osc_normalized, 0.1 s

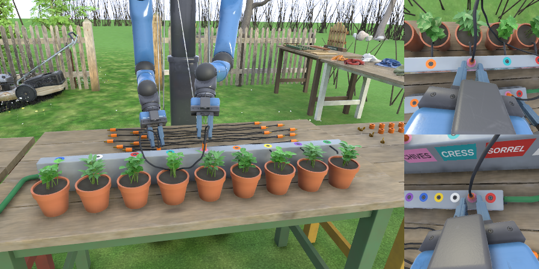R 568 -182 70, 66 11 -75, 17 -99 0, 24. L 687 -31 148, 63 -12 -77, -21 -98 -1, 24. Base. Camera 1506 -200 518, -90 18 -40, 18 98 2

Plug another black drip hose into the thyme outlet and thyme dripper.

[-0.044, -0.008, 0.024, -0.051, 0.046, 0.053, 0.48, -0.031, 0.010, 0.091, 0.070, 0.057, -0.060, 0.48, 0.000, 0.000, 0.000]
